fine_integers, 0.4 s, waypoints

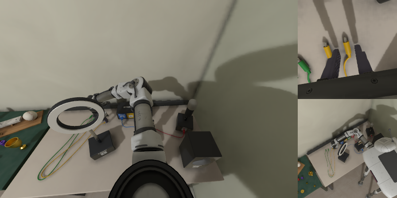R 677 366 25, 6 -4 -100, -46 -89 1, 30. Base. Camera 252 4 685, 72 3 -70, 4 -100 0
67748,36603,2474,30284,-7297,1130,2958,0,0,0

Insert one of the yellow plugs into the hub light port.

67753,36526,1284,30267,-7368,1121,0,-26,3,-2
